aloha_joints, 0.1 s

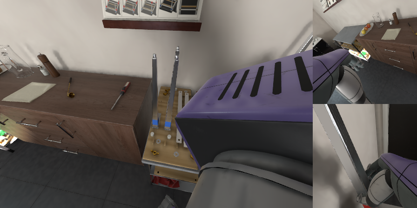R joints -8 45 93 61 12 -57 88, -48 -891 157, 33 -58 -75, -87 -49 0, 21, tips 15 27 124, 24 63 125, 6 63 125, -10 43 56. L joints 28 125 36 76 118 -89 8, 435 408 580, 0 0 -100, -100 0 0, 96, tips 15 12 123, 21 -106 124, 4 -106 125, -13 -107 122. Torso joints 382. Base. Head -50 45. Camera 153 -62 521, 45 -54 -71, -77 -64 0
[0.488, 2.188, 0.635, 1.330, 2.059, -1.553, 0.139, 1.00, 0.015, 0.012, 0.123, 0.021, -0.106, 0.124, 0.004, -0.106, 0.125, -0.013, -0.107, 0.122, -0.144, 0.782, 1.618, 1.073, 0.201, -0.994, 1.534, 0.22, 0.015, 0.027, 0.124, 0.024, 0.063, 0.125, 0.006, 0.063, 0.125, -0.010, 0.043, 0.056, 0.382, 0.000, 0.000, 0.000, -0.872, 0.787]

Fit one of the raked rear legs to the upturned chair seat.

[0.488, 2.187, 0.635, 1.329, 2.058, -1.553, 0.138, 1.00, 0.015, 0.012, 0.123, 0.021, -0.106, 0.124, 0.004, -0.106, 0.125, -0.013, -0.107, 0.122, -0.142, 0.778, 1.616, 1.079, 0.199, -0.995, 1.536, 0.06, 0.017, 0.054, 0.115, 0.022, 0.049, 0.120, 0.006, 0.050, 0.119, -0.010, 0.043, 0.056, 0.382, 0.000, 0.000, 0.000, -0.871, 0.787]
